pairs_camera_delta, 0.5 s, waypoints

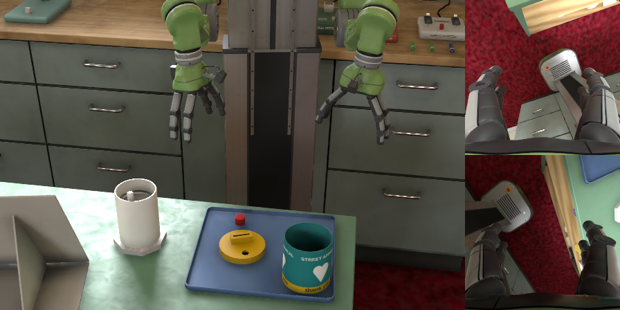R -78 -74 1540, 11 88 46, -50 45 -74, 126, tips 18 -74 147, 18 74 147, -18 74 147, -18 -74 147. L 272 -66 1522, -13 87 48, -87 -33 37, 126, tips 18 74 147, 18 -74 147, -18 -74 147, -18 74 147. Base. Camera 867, -1 -86 -52

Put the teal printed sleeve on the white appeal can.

R: position x=+0 y=+0 z=+0 rotation rx=-0.1 ry=+0.1 rz=-0.2 | L: position x=-1 y=+0 z=+0 rotation rx=-0.1 ry=+0.1 rz=-0.1 | base forward=+44 left=+68 turn_left=-1.8
